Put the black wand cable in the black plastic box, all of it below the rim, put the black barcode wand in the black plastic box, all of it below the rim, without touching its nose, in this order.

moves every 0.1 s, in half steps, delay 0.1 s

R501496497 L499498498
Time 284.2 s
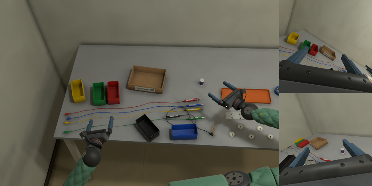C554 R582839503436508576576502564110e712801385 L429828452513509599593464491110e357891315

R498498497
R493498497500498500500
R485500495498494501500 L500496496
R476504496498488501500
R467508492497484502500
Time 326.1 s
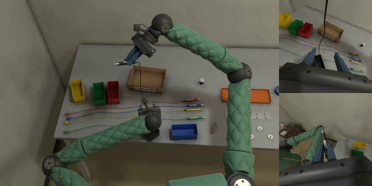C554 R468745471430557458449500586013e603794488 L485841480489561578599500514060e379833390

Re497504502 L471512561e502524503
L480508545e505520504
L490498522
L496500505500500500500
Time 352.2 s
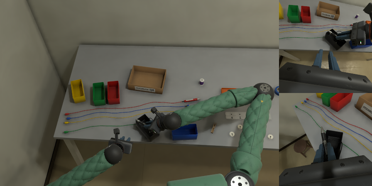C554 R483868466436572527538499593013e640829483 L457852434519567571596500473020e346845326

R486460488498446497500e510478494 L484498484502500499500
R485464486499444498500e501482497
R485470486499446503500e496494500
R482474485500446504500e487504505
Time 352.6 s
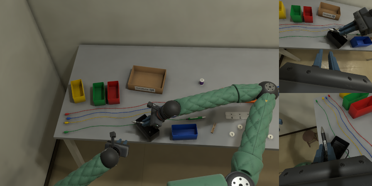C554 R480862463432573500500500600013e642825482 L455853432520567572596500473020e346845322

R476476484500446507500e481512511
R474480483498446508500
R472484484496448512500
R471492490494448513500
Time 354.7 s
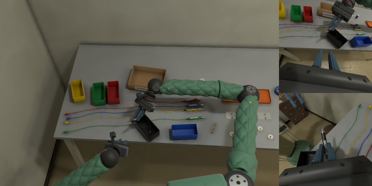C554 R472867470454566441421500561013e622842489 L455853432520567572596500473020e346845321

R527508456503464498500
R529506455503464498500e472500508
R530506456503462498500e472500508
R534504459503462498500
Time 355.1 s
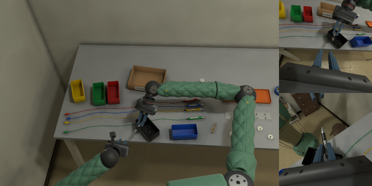C554 R477869462469568433409499542013e619842490 L455853432520567572596500473020e346845322

R536502460503462498500
R540500462502464499500
R545496466500464500500
R551492469497464499500
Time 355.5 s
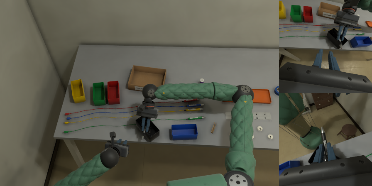C554 R484870454488569429401499517013e617843491 L455853432520567572596500473020e346845321

R551488476497468499500
R545488482497474499500
R533488489497482499500e498496501
R517492494497490499500
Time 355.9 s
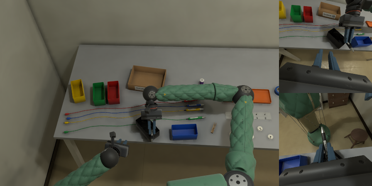C554 R494868450502568427400499496013e618843491 L455853432520567572596500473020e346845321

hold
hold
hold
hold
hold
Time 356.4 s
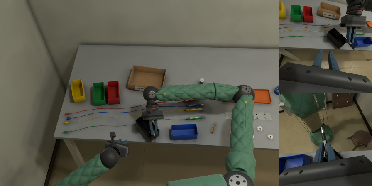C554 R495868450505567426400500493013e618843491 L455853432520567572596500473020e346845322

R503498498
hold
hold
hold
R495498508496494498500
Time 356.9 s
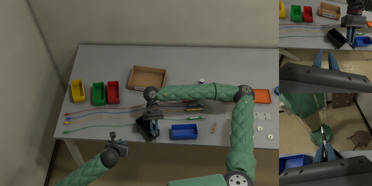C554 R495868450505567426400500493013e618843491 L455853432520567572596500473020e346845322

R488500519493486492500
R483504526489482490500
R482508529488480491500
R482514529486480492500
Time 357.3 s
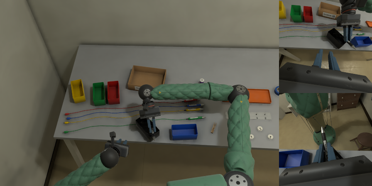C554 R492869455517562423402504482013e609845493 L455853433520567572596500473020e346845322

R484520528484482493500
R486528527486486497500
R486532527491492501500e462524502
R484528531502492503500e464508503
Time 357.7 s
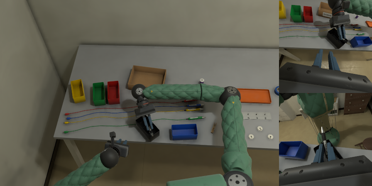C554 R489875461526553420404505472013e600850493 L455853432520567572596500473020e346845322

R479520536513492506500
R479512531520492509500e464484505
R481510527518492510500e473480505
R485510518513494511500e477476504
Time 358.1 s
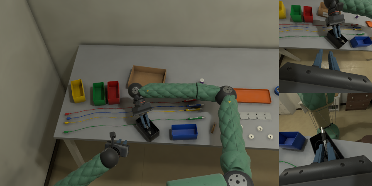C554 R485879468527562427406503467013e595847494 L455853432520567572596500473020e346845321

R489508513508494509500e483482503
R495504508
R499500503
R502498499501500502500
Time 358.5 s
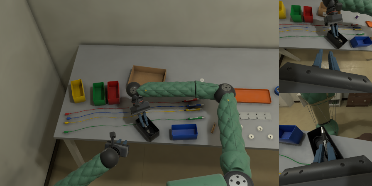C554 R483880470527566430407500464013e594844495 L455853432520567572596500473020e346845322

hold
R502498499
R502504499507500503500
R503508498515500505500
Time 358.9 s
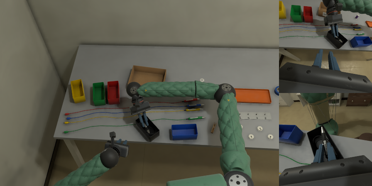C554 R483881470526567431407500464013e594844495 L455853432520567572596500473020e346845322

R504512495519500508500
R504514495521500508500
R503514498524500509500
R503514501524498509500
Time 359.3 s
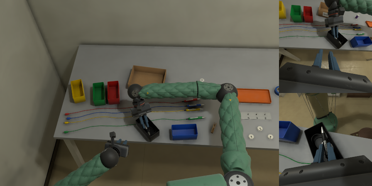C554 R484884469522578442407500464013e597842494 L455853432520567572596500473020e346845322

R502512499521498508500
R503510498519498508500e504494500
R502506499516500507500e504494500
R502504499512500504500
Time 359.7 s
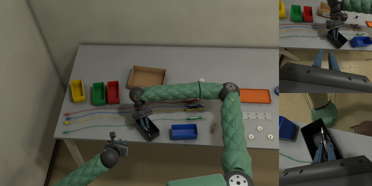C554 R484886469518586453407500463013e600840494 L455853432520567572596500473020e346845321

R502504499507500503500
hold
hold
hold
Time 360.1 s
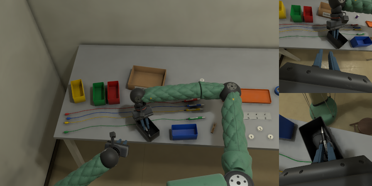C554 R484887469517588456407500463013e600840494 L455853432520567572596500473020e346845321

R501496497500500500510
R501496497500500500507
hold
R502498499
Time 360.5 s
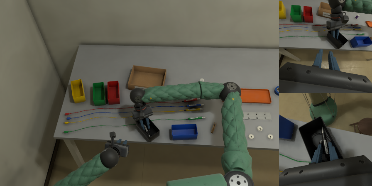C554 R484887469517588456407500463020e600840494 L455853432520567572596500473020e346845321

hold
hold
hold
R502486499
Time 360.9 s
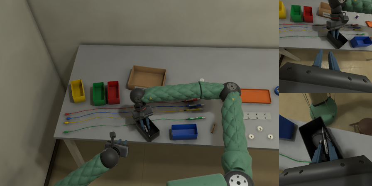C554 R484887469517588455407500463020e600840494 L455853432520567572596500473020e346845321

R502470499
R502452499
R502442499e492476502 Le501504502
R504424500500502500500e497466502
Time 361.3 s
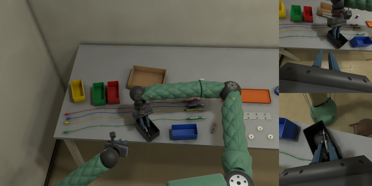C554 R484879469517588456407500463020e600837494 L455853432520567572596500473020e346845321

R509408504500506500500e500464500
R521404511500512500500e517462497
R534412517500518500500
R535430519500518500500
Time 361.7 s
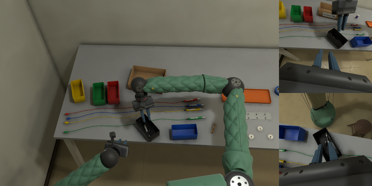C554 R487862471514588455404500471020e605828493 L455853432520567572596500473020e346845322

R527448514500512500500
R514474508500506500500
R505488501
hold
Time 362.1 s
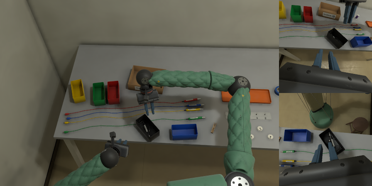C554 R491855474511588454403500476020e609826493 L455853432520567572596500473020e346845322

hold
hold
hold
hold
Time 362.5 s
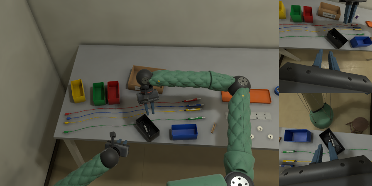C554 R491855474511588454403500476020e609826493 L455853432520567572596500473020e346845322

hold
hold
hold
hold
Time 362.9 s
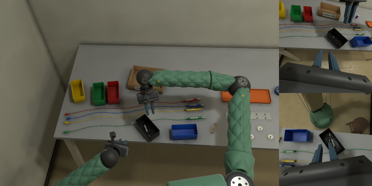C554 R491855474511588454403500476020e609826493 L455853432520567572596500473020e346845322

done
